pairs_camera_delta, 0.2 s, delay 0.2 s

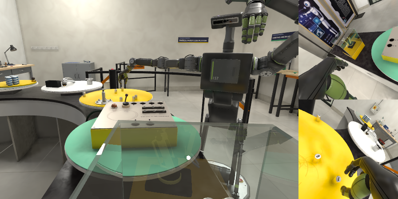R -248 -161 1667, 0 96 28, -98 -6 19, 32, tips 15 24 124, 24 70 126, 6 70 125, -10 40 66, -22 39 59. L 370 -226 670, 0 96 27, 47 -24 85, 96, tips 15 12 123, 21 -106 124, 4 -106 125, -13 -107 122, -28 -104 102. Base. Camera 464, 0 -96 -27

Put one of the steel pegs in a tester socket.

R: position x=-6 y=+28 z=-2 grip=+1 thumb thumb_x=+0 thumb_y=+0 thumb_z=+0 index index_x=+0 index_y=+0 index_z=+0 middle middle_x=+0 middle_y=+0 middle_z=+0 ring ring_x=+0 ring_y=+0 ring_z=+0 little little_x=+0 little_y=+0 little_z=+0 | L: position x=+0 y=+0 z=+0 | base forward=+0 left=+0 turn_left=+0.0
